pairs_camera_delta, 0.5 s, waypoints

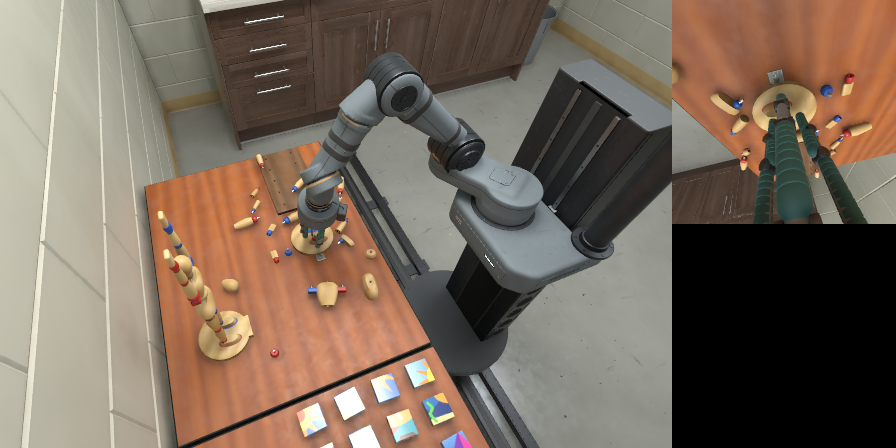R -60 34 1076, -10 45 89, -63 66 -41, 38. Base. Camera 920, 0 -61 -79

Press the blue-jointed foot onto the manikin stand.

position x=+5 y=-14 z=-29 rotation rx=-0.5 ry=+0.8 rz=+1.2
